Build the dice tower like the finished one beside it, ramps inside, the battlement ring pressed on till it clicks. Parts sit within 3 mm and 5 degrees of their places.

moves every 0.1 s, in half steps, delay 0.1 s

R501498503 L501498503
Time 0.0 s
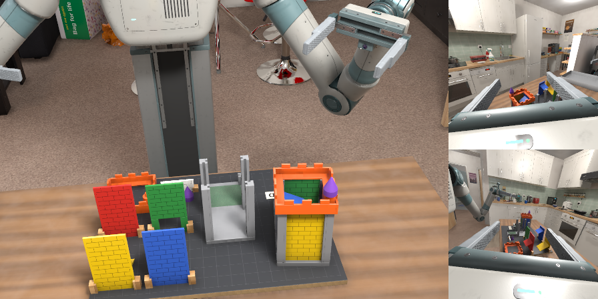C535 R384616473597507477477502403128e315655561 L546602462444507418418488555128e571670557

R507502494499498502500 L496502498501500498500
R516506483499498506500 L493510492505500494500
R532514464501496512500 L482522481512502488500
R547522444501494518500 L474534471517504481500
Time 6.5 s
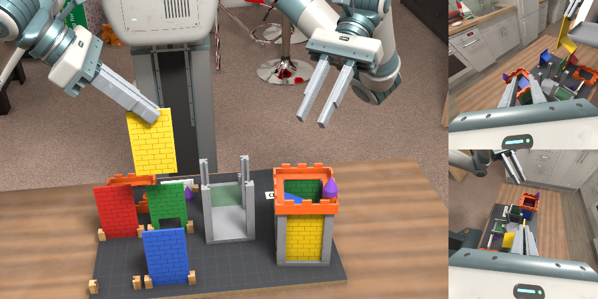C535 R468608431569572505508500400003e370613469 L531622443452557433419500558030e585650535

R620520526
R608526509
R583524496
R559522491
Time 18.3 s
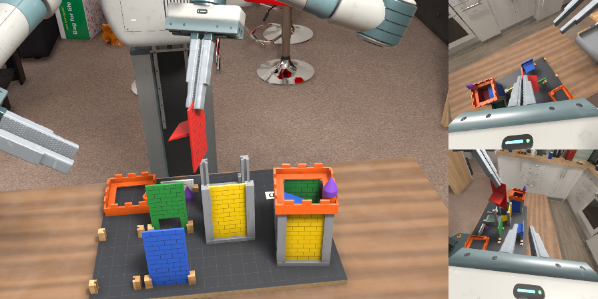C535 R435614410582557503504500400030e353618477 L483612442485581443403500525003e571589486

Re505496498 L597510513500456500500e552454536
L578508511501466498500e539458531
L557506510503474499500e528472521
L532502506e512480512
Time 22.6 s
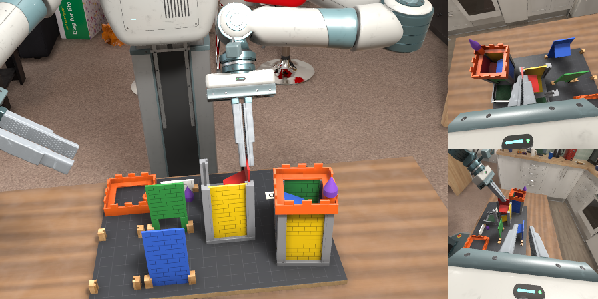C535 R435614410582557503504500400030e353618477 L503648444504581442400500493003e583598497

L500530504
L500512504500500500517
hold
hold
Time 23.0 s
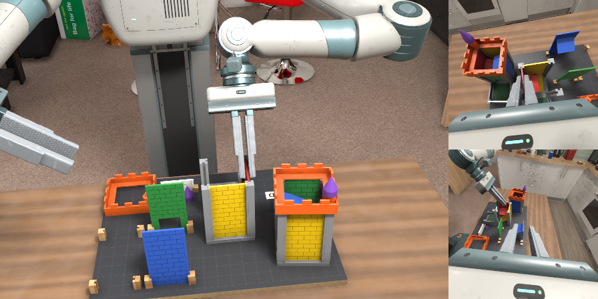C535 R435614410582557503504500400030e353618477 L503653445504581442400500493020e583603498

hold
L500498500
hold
hold
hold
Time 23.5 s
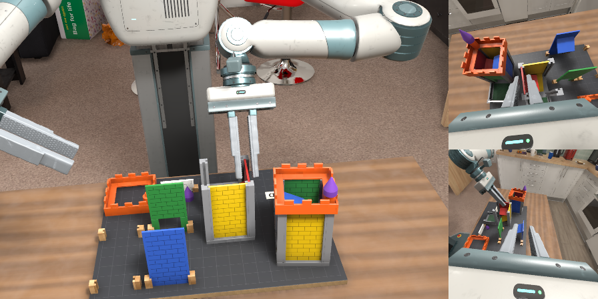C535 R435614410582557503504500400030e353618477 L503653445504581442400500493020e583603498

R513510501498500504500 L499482502
R529526500499498508500 L499462502
R552548497500498515500 L502438501
R570566496499498522500 L504424500499504502500e510450498
R586582495498498528500 L506424496497516503500
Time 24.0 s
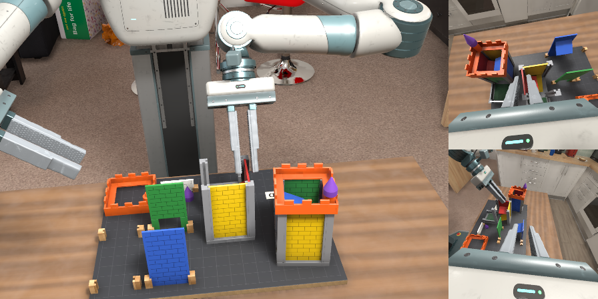C535 R438618410580560504504500400030e355618476 L503649444504581441400500493020e583601497

R593590494498496530500 L508428493493530506500
R593588494498496530500 L510436492490540507500
R587582493498498528500 L513442491490546507503
R570566496498498523500 L518448489488546508500
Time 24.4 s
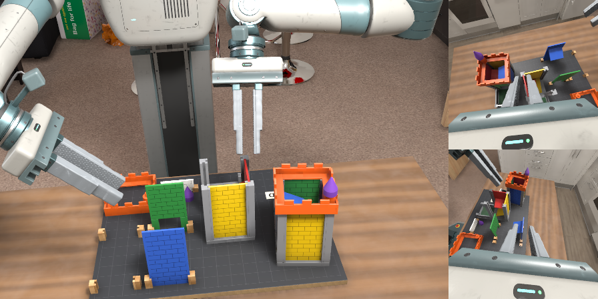C535 R452632409570572505507500400030e366619473 L504637443495579439400498506020e590593502

R550548496499500517500 L522454486488548508507
R527526499 L527462484488546508500
R511512500498500504500 L532468482488548508503
L535476481488546508500
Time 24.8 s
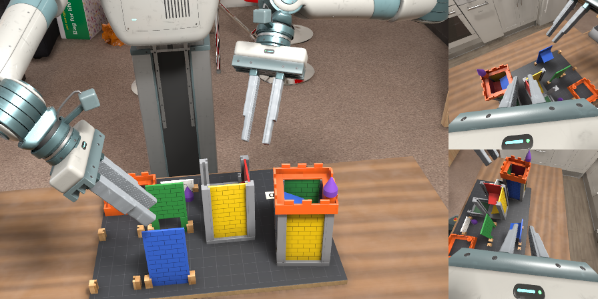C535 R462642408561579505507500400030e375618470 L507630441476575439405495532027e601590515

L540480479488546508500
L542482480488546508500
R499498502 L545484479488546508500
L545484479485546509500
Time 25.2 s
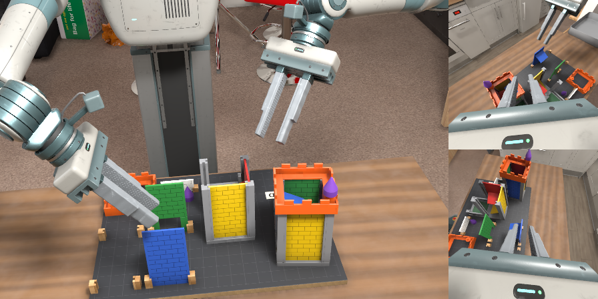C535 R463642408561579504507500400030e375618470 L515626437455569444419494558030e610589531

L545484479485546509500
L545482479486546507500e508504517
L544484480486546507500
L541484483489544506500
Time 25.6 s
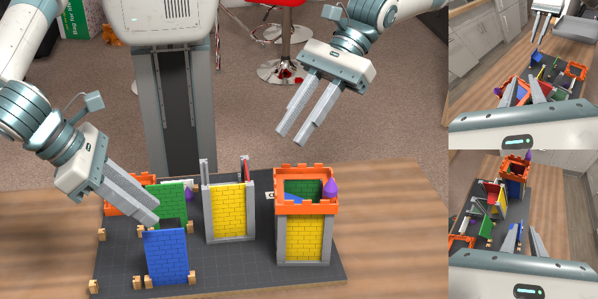C535 R463642408561579504507500400030e375618470 L522624434440564451434496575030e612590535

L536486488489540506500
L528486491491532505500
L520490496494524504500
L510492498497514503500
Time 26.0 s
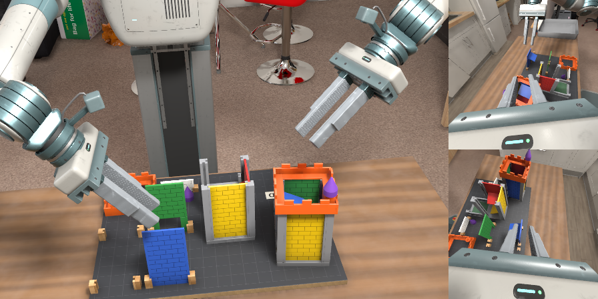C535 R463642408561579504507500400030e375618470 L529622431427559464455499589030e611592534

hold
hold
hold
hold
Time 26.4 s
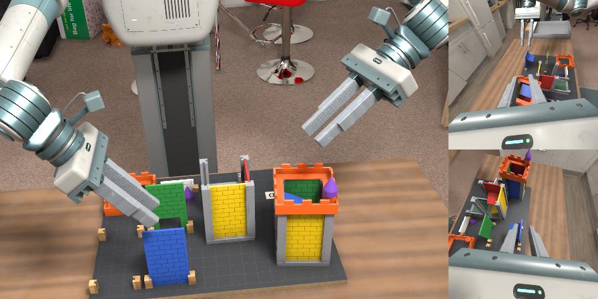C535 R463642408561579504507500400030e375618470 L530622431425557466459499591030e611593533

hold
hold
R495498502 L495498502
hold
hold
L497498503
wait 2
